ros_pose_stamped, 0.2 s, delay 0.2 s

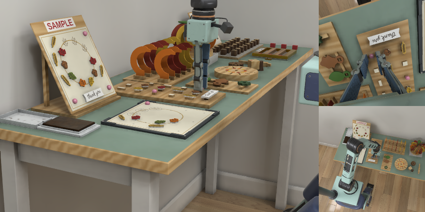R 439 -152 41, 0 -1 -100, 0 100 -1, 25. Base. Camera -104 1221 401, 42 -86 -28, -90 -45 2
pose: {position: {x: 0.4395, y: -0.1525, z: 0.0406}, orientation: {x: -0.002, y: 1.000, z: -0.003, w: 0.001}}
gripper: {position: 0.0249}
base: {forward: 0.0000, left: 0.0000, turn_left: 0.000}

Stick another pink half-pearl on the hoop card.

pose: {position: {x: 0.4395, y: -0.1525, z: 0.0405}, orientation: {x: -0.002, y: 1.000, z: -0.003, w: 0.000}}
gripper: {position: 0.0098}
base: {forward: 0.0000, left: -0.0001, turn_left: 0.000}
